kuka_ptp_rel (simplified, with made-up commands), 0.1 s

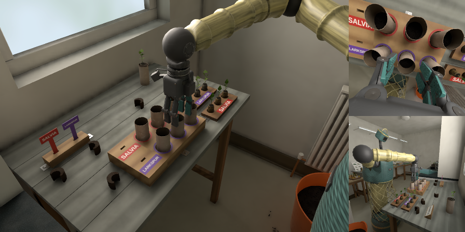R joints 103 37 80 117 98 83 -103, 631 -48 972, 0 0 -100, 2 -100 0, 60. Torso joints 614. Camera 258 434 1451, 49 -61 -62, -78 -62 0

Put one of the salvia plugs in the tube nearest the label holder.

PTP_REL {A1 0.75, A2 0.87, A3 -0.14, A4 0.20, A5 0.63, A6 0.26, A7 3.50}
